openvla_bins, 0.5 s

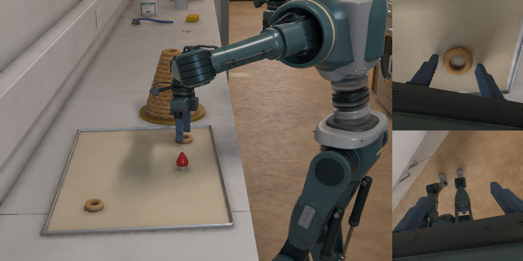R 273 -296 2001, 1 93 37, 57 -31 76, 110. L -38 6 1765, 1 93 37, 26 -36 90, 66. Base. Camera 689, -1 -93 -37

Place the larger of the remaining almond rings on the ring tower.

128 128 128 128 128 128 255 128 137 132 128 128 128 153 128 128 128
